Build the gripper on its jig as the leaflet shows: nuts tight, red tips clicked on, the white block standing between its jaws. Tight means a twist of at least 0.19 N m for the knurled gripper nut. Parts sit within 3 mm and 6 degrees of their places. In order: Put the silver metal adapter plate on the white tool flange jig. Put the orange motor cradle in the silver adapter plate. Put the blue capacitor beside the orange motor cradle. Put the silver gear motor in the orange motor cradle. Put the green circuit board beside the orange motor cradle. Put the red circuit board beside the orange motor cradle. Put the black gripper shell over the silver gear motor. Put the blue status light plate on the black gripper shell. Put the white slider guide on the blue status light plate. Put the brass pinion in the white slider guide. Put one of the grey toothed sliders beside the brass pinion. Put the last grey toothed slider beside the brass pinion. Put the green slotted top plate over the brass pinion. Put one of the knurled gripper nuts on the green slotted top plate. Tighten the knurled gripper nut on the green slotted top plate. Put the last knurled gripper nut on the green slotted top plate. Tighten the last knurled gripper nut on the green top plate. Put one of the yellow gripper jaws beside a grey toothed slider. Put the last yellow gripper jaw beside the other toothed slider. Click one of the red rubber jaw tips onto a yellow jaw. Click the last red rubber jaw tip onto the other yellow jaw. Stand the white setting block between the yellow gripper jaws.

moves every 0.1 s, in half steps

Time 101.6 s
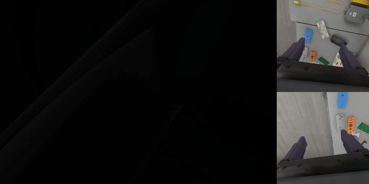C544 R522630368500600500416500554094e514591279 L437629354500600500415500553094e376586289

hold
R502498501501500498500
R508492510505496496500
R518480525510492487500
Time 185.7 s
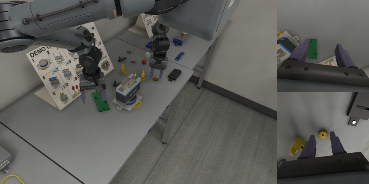C544 R545709499500600500599500483040e570587551 L468678415500600500404500471070e436568363

L445534440500472500500e513494433
L467538463500484500500e511506462
L484536483500494500500e506512490
L496522495e503510502
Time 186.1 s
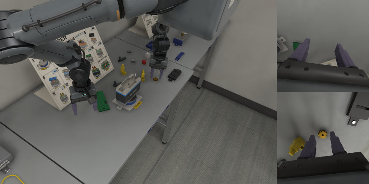C544 R545709499500600500599500483040e570587551 L462686408500600500408500462070e438568354

hold
L500500500
hold
R500502500
R500512500
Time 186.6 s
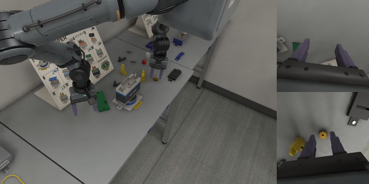C544 R545709499500600500599500483040e570587551 L462686408500600500408500462070e438569354

R500522500
R501524498
R500518500
hold
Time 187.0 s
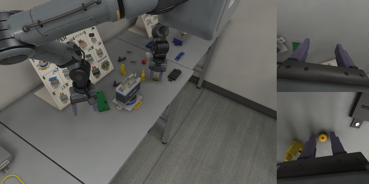C544 R545713499500600500599500483040e569589549 L462686408500600500408500462070e438569354

R500502500
hold
hold
R500500500500500500474
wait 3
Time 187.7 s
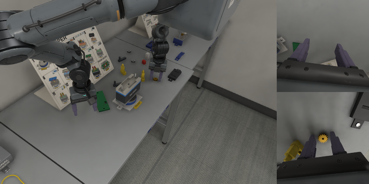C544 R545714499500600500599500483040e569590549 L462686408500600500408500462070e438569354

hold
hold
hold
hold
R500496500
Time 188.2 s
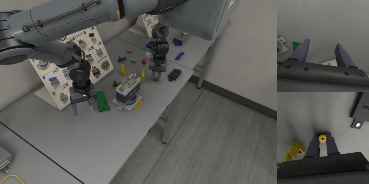C544 R545714499500600500599500483022e569590549 L462686408500600500408500462070e438569354

R500482500
R498464499500498500500
R493436493500492500500
R484410483500482500500e488458523
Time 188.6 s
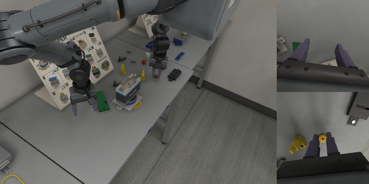C544 R545705498500600500599500486022e571586552 L462686408500600500408500462070e438569354

R469400467500462500500
R453404450500444500500
R441418433501436498500 L498500499
R432434423501434498500e373492454
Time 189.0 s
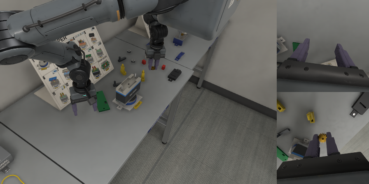C544 R536685488500600500597500523022e557579552 L462687408500600500408500462070e438569354

R425448416501432498500
R421458411500432500500
R422468409500434500500
R425476412500438500500
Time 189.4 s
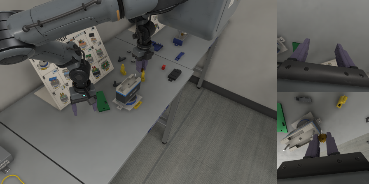C544 R519675469500600500574500568022e530578536 L462687408500600500408500462070e438569354

R434498424500452500500
R450522441500468500500e450506432
R470540465500482500500
R485542486
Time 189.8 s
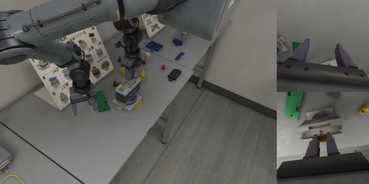C544 R507679456501600501552499585022e519579522 L461686408500600500408500462070e438569354

R497526498499500502500
R500508500
hold
hold
